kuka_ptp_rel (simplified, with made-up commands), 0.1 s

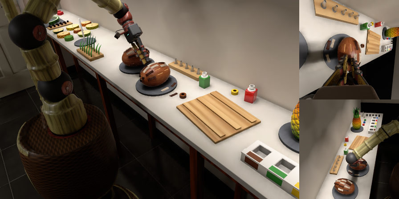R joints -38 -8 54 80 -36 76 44, 484 152 982, 14 -61 -78, 12 -77 62, 11. Torso joints 129. Base. Camera 40 -921 1510, 31 77 -55, 89 -44 -11

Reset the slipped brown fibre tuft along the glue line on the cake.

PTP_REL {A1 0.29, A2 -0.21, A3 0.25, A4 0.33, A5 -0.03, A6 -0.64, A7 0.04}
GRIP(8.8)
